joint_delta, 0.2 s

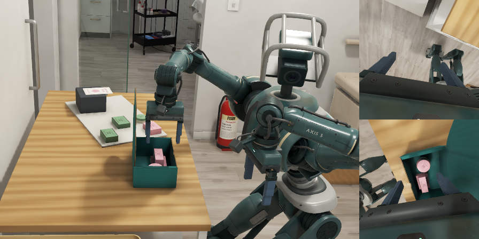R joints 122 0 -101 68 -57 94 -17, 454 55 1006, 0 0 -100, 99 -13 0, 83. L joints 23 116 4 116 125 -103 26, 281 394 1032, 0 0 -100, 0 -100 0, 110. Torso joints 252. Base. Camera 749 1290 1639, -25 -88 -40, -97 23 8

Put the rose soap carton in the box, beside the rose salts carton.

R553519538528536545537504 B500500500
